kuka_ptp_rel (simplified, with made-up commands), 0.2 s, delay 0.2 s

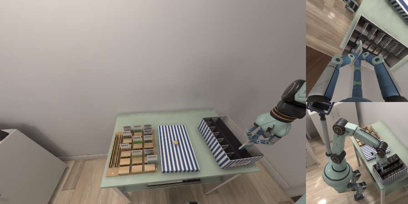R joints 47 2 108 8 63 -52, 275 -283 191, -1 0 -100, 100 3 -1, 0, tips 0 -7 147, 7 5 146, -6 5 146. Torso joints 189. Base. Camera 62 203 622, 77 -6 -64, -8 -100 0

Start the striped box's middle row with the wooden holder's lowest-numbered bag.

PTP_REL {A1 -0.41, A2 0.65, A3 0.83, A4 -0.22, A5 -1.33, A6 0.01}
SET_thumb({thumb_x 0.0, thumb_y 0.9, thumb_z 0.0})
SET_index({index_x 1.9, index_y -0.4, index_z 0.1})
SET_middle({middle_x -1.1, middle_y -0.1, middle_z 0.0})
